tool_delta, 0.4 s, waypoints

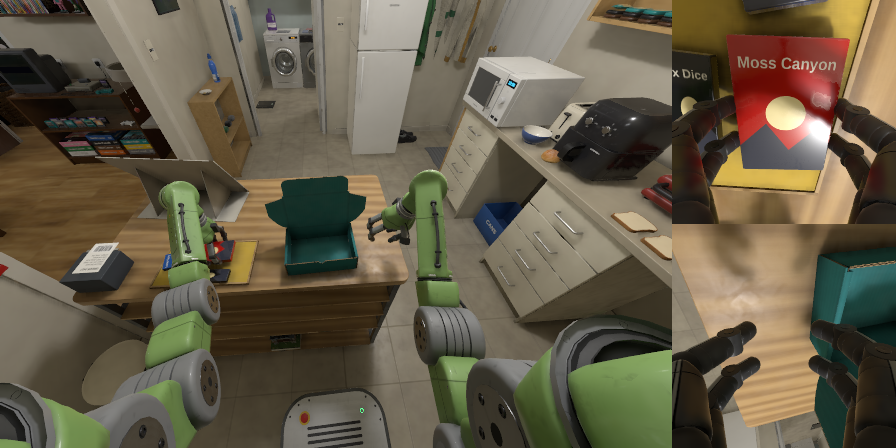R 149 568 462, -26 94 22, -96 -24 -10, 46, tips 19 -31 146, 18 31 147, -18 31 147, -18 -31 147. L -421 654 455, 0 100 0, -12 0 99, 80, tips 18 49 147, 18 -47 147, -18 -47 147, -18 49 146. Base. Head -6 48. Camera 1551, 0 75 66, 100 0 0

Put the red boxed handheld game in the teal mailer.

R500500500500500500499i500500500m500499500r500500500 L489497451500500488485t500486499i500522498m500521498r500477498 B500500500 E499500
